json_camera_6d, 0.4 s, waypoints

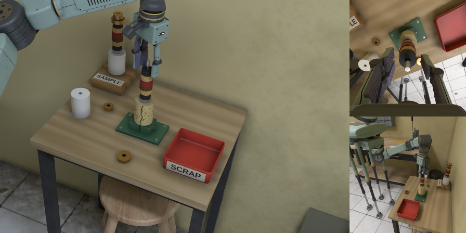R -74 -137 1232, -11 76 64, 67 53 -52, 48. Camera 920, 10 -76 -64
{"arm": {"position": [-0.074, -0.137, 1.232], "rotation": [0.735, -0.374, 0.566, 0.669, 0.532, -0.519], "gripper": 0.048}}

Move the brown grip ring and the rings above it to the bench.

{"arm": {"position": [-0.079, -0.100, 1.264], "rotation": [0.734, -0.375, 0.566, 0.671, 0.530, -0.519], "gripper": 0.048}}
